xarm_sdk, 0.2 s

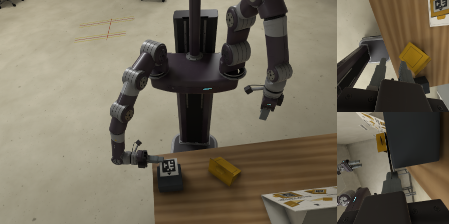R 405 -150 83, -4 100 -8, 0 -8 -100, 0. L 293 308 344, 0 0 -100, 96 -27 0, 30. Base. Camera 930 37 1075, -65 -14 -75, -12 99 -9
right.set_servo_cartesian([405.0, -149.7, 82.8, -94.4, 0.1, 2.4])
right.set_gripper_position(0)
left.set_servo_cartesian([293.4, 307.6, 344.1, 179.9, -0.2, 74.2])
left.set_gripper_position(269)
base.move(0.0, 0.0, 0.0)

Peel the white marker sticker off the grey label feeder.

right.set_servo_cartesian([403.2, -152.2, 105.8, -93.7, -0.4, 2.5])
left.set_servo_cartesian([291.3, 308.2, 344.4, 179.8, -0.3, 74.2])
left.set_gripper_position(264)
